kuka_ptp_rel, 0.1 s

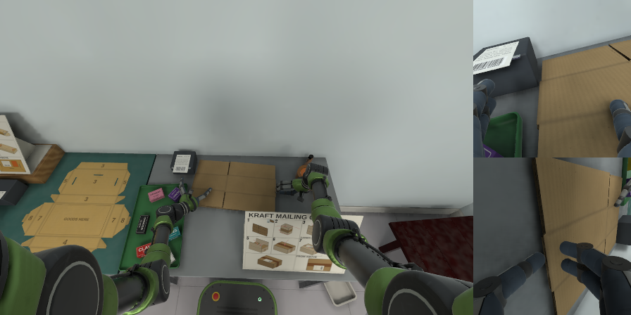R joints 9 26 44 7 -70 -97, 591 -190 42, 7 73 -68, 6 68 73, 17, tips 0 -17 145, 12 17 147, -12 17 147. L joints 17 4 53 81 -54 -25, 598 241 43, 95 -4 -31, -13 -95 -28, 126, tips 0 78 144, 12 -74 147, -12 -74 147. Torso joints 780. Base. Camera 106 3 977, 59 3 -81, 6 -100 0

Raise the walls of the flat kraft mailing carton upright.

R: GRIP(18.6)
L: GRIP(117.1)
